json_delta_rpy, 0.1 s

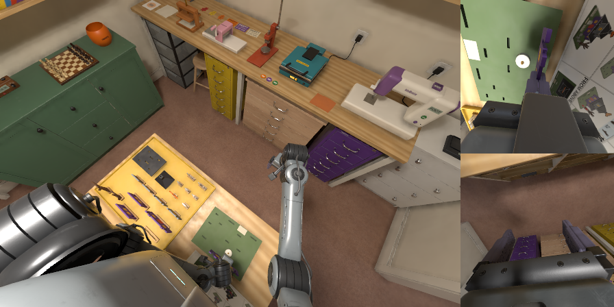R 531 11 311, 0 0 -100, 0 100 0, 94. L 73 -29 106, 0 0 -100, -100 -7 0, 5. Base. Head 39 66. Camera 206 37 1055, 32 26 -91, 63 -78 0

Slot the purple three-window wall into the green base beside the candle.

{"left": {"position": {"x": 0.2, "y": -0.1, "z": -2.0}, "grip": 0.00}}
